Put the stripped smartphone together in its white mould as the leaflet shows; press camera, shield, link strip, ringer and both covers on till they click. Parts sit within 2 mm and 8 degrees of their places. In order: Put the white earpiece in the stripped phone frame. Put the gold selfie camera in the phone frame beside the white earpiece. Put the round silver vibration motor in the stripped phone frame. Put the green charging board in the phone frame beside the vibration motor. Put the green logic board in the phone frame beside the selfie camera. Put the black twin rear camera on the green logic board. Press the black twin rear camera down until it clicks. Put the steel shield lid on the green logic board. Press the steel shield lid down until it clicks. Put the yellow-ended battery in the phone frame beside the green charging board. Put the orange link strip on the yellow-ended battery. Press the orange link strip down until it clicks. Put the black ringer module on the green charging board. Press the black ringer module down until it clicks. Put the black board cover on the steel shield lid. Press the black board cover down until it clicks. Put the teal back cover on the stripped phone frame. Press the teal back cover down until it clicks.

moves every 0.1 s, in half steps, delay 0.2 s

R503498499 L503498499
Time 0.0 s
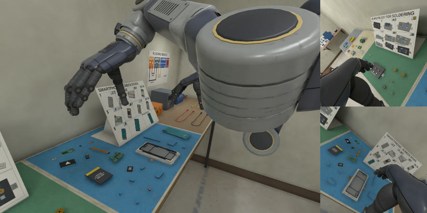C516 R525539410500600500410500543096t515488623i521606624m504606625r487607622l472604602e575550366 L464525341500600500577500563096t515512623i521394624m504394625r487393622l472396602e517498291

hold
L502500501503500499500
L502504504507500500500
L502508508512502500500e498502489
L501510513514502500500e497498486
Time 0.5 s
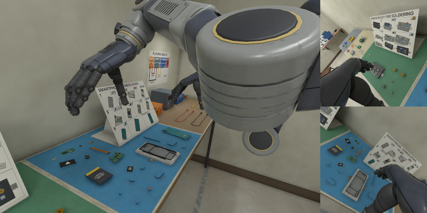C516 R525539410500600500410500543096t515488623i521606624m504606625r487607622l472604602e574550366 L464525342501600502577498563096t515512623i521394624m504394625r487393622l472396602e517498291

L501510517520502498500e497500486
L504512524525502497500e497502482
L506514528528500497500e497502479
L510514533534498495500e497504475
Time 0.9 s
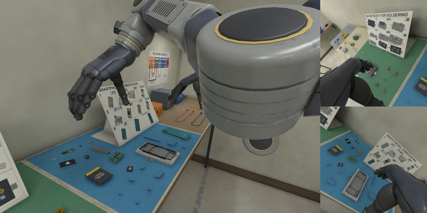C516 R525539410500600500410500543096t515488623i521606624m504606625r487607622l472604602e574550366 L464528346501599515578490561096t515512623i521394624m504394625r487393622l472396602e517499288

L514514537539498491500e498504470
L520510539542498489500e498504466
L525506542546494487500e499506464
L530502545550492482500e500506462
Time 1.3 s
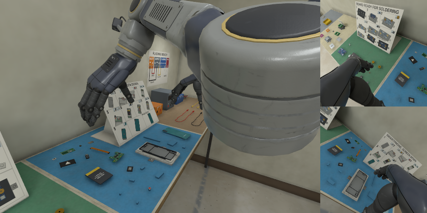C516 R525539410500600500410500543096t515488623i521606624m504606625r487607622l472604602e574550366 L467531355506591540576470557096t515512623i521394624m504394625r487393622l472396602e516499283

L537494547553490477500e500506462
L542486546556486472500e501506461
L547476542557482465500e505508456
L549468538559480459500e506508454
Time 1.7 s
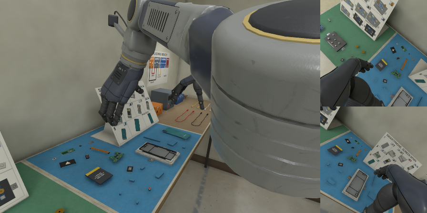C516 R525539410500600500410500543096t515488623i521606624m504606625r487607622l472604602e574550366 L474530367514568572566439544096t515512623i521394624m504394625r487393622l472396602e516501275

L549458531562476451500e507508452
L546448524561474444500e511508450
L540438516560472439500e512508451
R501500498 L535434505558470430500e515510450
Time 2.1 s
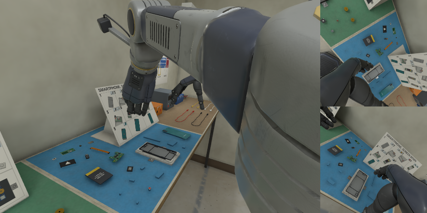C516 R525539410500600500410500543096t515488623i521606624m504606625r487607622l472604602e574550366 L484521376514523596533407517096t515512623i521394624m504394625r487393622l472396602e517502265

L525432494558468423500e518512450
L512430484556466419500e520508446
L499432471555464414500e520506449
L484432462555464409500e523510453
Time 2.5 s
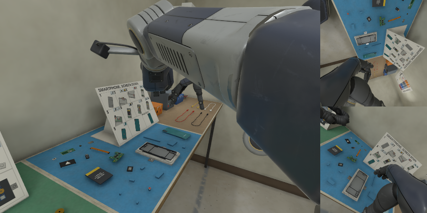C516 R525539410500600500410500543096t515488623i521606624m504606625r487607622l472604602e575550366 L489504377489477597480405476096t515512623i521394624m504394625r487393622l472396602e520504253

L466430452558462409500e522508457
L451430443557458410500e520502461
L440434431555458417500e519496462
L435440423555458424500
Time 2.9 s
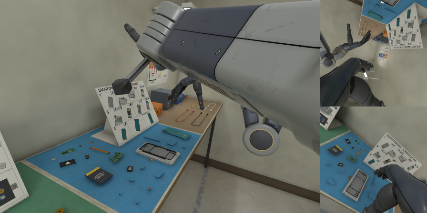C516 R525539410500600500410500543096t515488623i521606624m504606625r487607622l472604602e574550366 L482489367441465573443455432096t515512623i521394624m504394625r487393622l472396602e524504242

L436448414553456427500
L444454405554458430500
L456462398555460433500
L467470396553462434500
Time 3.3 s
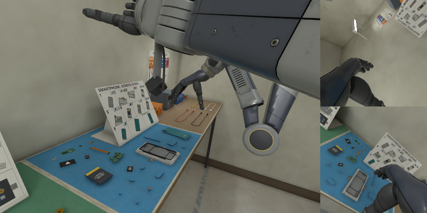C516 R525539410500600500410500543096t515488623i521606624m504606625r487607622l472604602e574550366 L466478348408489536462520410096t515512623i521394624m504394625r487393622l472396602e528501235

L481484400550464437500
L493498406547466440500
L507508414544468442500e519490477
L518518424539468446500e518482476
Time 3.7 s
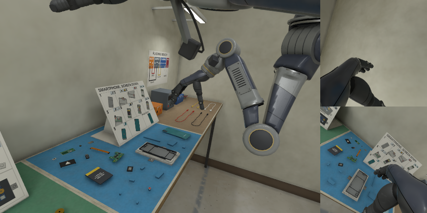C516 R525539410500600500410500543096t515488623i521606624m504606625r487607622l472604602e574550366 L459475325405529513508562422096t515512623i521394624m504394625r487393622l472396602e533498227

L528526433533470448500e517482477
L535530442529474450500e516484482
L540532447526474455500e517484480
L544532452521476459500e517484480
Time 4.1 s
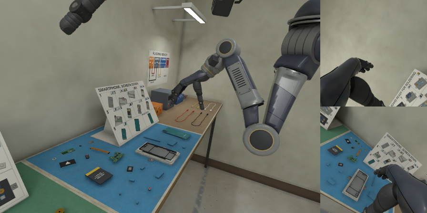C516 R525539410500600500410500543096t515488623i521606624m504606625r487607622l472604602e574550366 L464481308423563506552569449096t515512623i521394624m504394625r487393622l472396602e537496221

L548532457516478463500e516488482
L549530464513480465500e512486489
L546526468510482469500e512488489
L543524473507484474500e511488490
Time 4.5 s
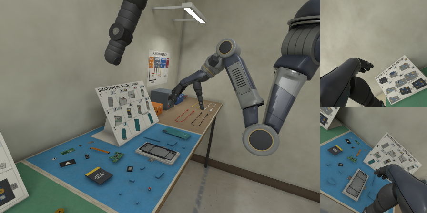C516 R525539410500600500410500543096t515488623i521606624m504606625r487607622l472604602e574550366 L474490297444583506578555471096t515512623i521394624m504394625r487393622l472396602e542493217

L541522476505486477500e509490494
L534516479503488481500e507494493
L530514483502490485500e507490497
L524510489500492488500e502492497
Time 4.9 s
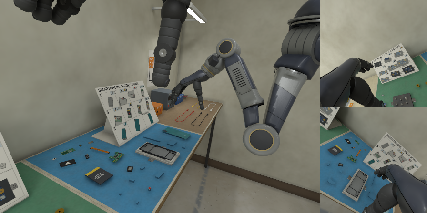C516 R525539410500600500410500543096t515488623i521606624m504606625r487607622l472604602e574550366 L484495291460592506590540484096t515512623i521394624m504394625r487393622l472396602e545491214

L516506494500494493500
L510502499500498496500
L504498500
hold
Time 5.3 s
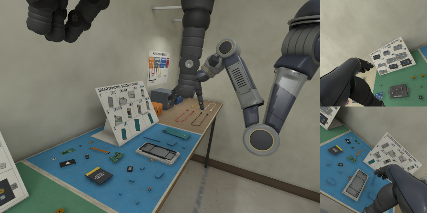C516 R525539410500600500410500543096t515488623i521606624m504606625r487607622l472604602e574550366 L488498289467594505594533489096t515512623i521394624m504394625r487393622l472396602e546490213

hold
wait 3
L505498503
hold
hold
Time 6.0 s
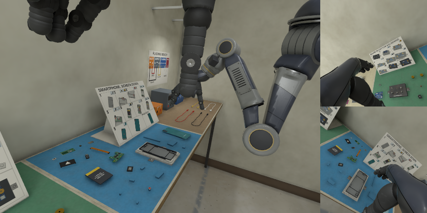C516 R525539410500600500410500543096t515488623i521606624m504606625r487607622l472604602e574550366 L488498289468595505594533489096t515512623i521394624m504394625r487393622l472396602e546490213

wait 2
R501496503501500503500
R497492505502502504500e498500506
R491488506501502506500e498500511
R487486509503502507500e494498513
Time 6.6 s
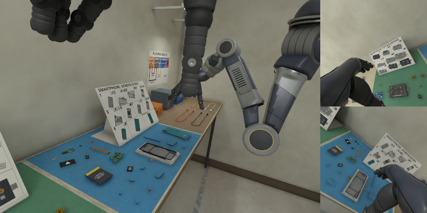C516 R525539410499600501410499543096t515488623i521606624m504606625r487607622l472604602e574550366 L488498289468595505594533489096t515512623i521394624m504394625r487393622l472396602e546490213

R485480512504504509500e493500515
R481476514504504512500e491500518
R479472515504504512500e491500522
R476470516506506513500e492500528
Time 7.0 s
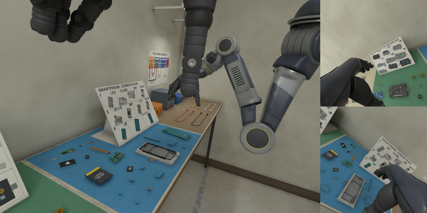C516 R521535412493600503411493546096t515488623i521606624m504606625r487607622l472604602e573550369 L488498289468595505594533489096t515512623i521394624m504394625r487393622l472396602e546490213

R475466517506506516500e492500531
R475464517506504516500e493500533
R475462517508504517500e495498537
R475462520509506515500e498498541
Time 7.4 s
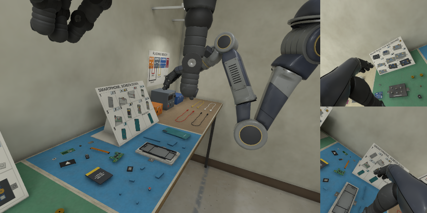C516 R515528416483598508414481548096t515488623i521606624m504606625r487607622l472604602e571550374 L488498289468594505594533489096t515512623i521394624m504394625r487393622l472396602e546490213

R477462518509506515500e498498544
R475464517508504517500e504498545
R478466517509502515500e508498548
R479470515508502514500e511496550
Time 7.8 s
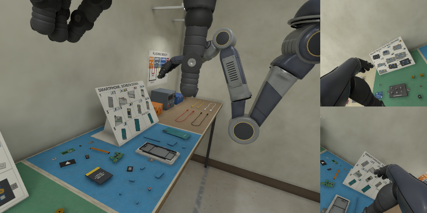C516 R508520420473595515419469550096t515488623i521606624m504606625r487607622l472604602e570549383 L488498289468595505594533489096t515512623i521394624m504394625r487393622l472396602e546490213

R480476513509502513500e516496550
R484482511507502511500e520496551
R486488510506502509500e523496550
R486496510506500506500e527494548
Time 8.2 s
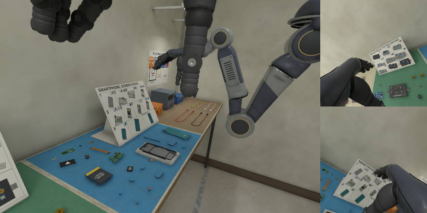C516 R502514423464591522424458549096t515488623i521606624m504606625r487607622l472604602e572548395 L488498289468594505594533489096t515512623i521394624m504394625r487393622l472396602e546490213

R487504509504500505500e532494546
R491512506502500504500e536496544
R496520507e538496541
R498528506500500500500e540494537
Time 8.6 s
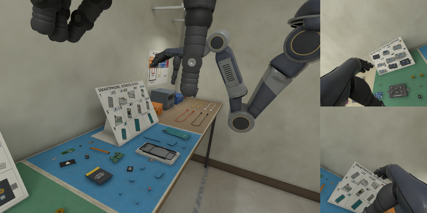C516 R499513426460588526426453548096t515488623i521606624m504606625r487607622l472604602e578547405 L488498289468595505594533489096t515512623i521394624m504394625r487393622l472396602e546490213

R501534506499500497500e541492533
R504538505498500496500e541492528
R506540506495500497500e541492526
R508544505493502496500e540492523
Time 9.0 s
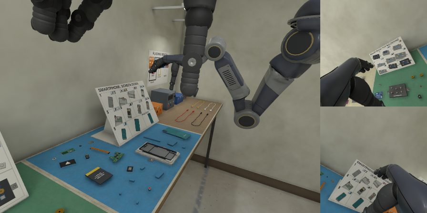C516 R498520427461588526425453548096t515488623i521606624m504606625r487607622l472604602e587546414 L488497289468594505594533489096t515512623i521394624m504394625r487393622l472396602e546490213

R512546503494502494500e538492519
R513544501494502494500e536492514
R515542502492502495500e533492511
R515538502492502495500e530494509
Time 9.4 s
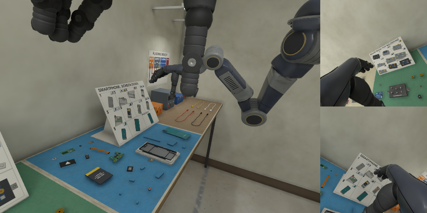C516 R500530428465591522424458550096t515488623i521606624m504606625r487607622l472604602e596545418 L488497289468595505594533489096t515512623i521394624m504394625r487393622l472396602e546490213

R514534500493502496500e525496509
R513530499495502497500e522496507
R512526500495500497500e517496506
R512518500495500497500e512496503
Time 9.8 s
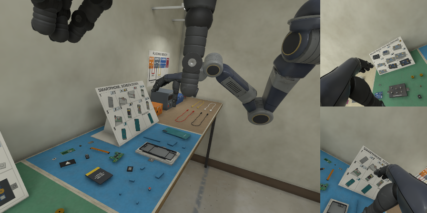C516 R503539428468593518424464554096t515488623i521606624m504606625r487607622l472604602e603543420 L488498289468595505594533489096t515512623i521394624m504394625r487393622l472396602e546490213

R508510498e506496502
R506504499
hold
hold
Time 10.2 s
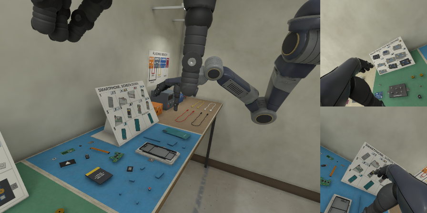C516 R504543427470594515423466555096t515488623i521606624m504606625r487607622l472604602e607543420 L488497289468595505594533489096t515512623i521394624m504394625r487393622l472396602e546490213

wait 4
R504498500
hold
hold
R501500498
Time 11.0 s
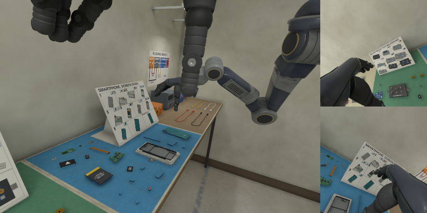C516 R505543428470594515423466555096t515488623i521606624m504606625r487607622l472604602e607543420 L488497289468595505594533489096t515512623i521394624m504394625r487393622l472396602e546490213

R501506498 L503504499
R503516499e495516504 L503516499e500516500
R503530499e496532507 L503530499e500532500
R503542499e496542502 L503542499e499544502
R502550501e500546496 L503550499e502550501
